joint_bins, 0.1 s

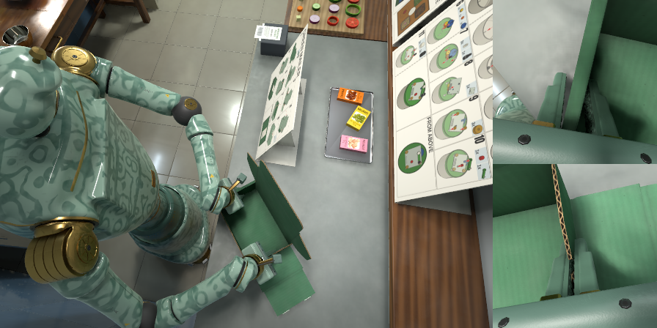R joints 11 35 -10 107 61 -83 23, 497 -308 29, 54 18 -82, 32 -95 1, 3. L joints 66 -12 -95 73 83 -122 147, 423 -78 25, 35 27 -90, 32 -93 -15, 20. Torso joints 375. Base. Camera 438 -349 975, 3 37 -93, 98 -19 -4

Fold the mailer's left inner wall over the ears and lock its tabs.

128 128 128 128 128 128 128 0 128 128 128 128 128 129 127 43 128 128 128 128
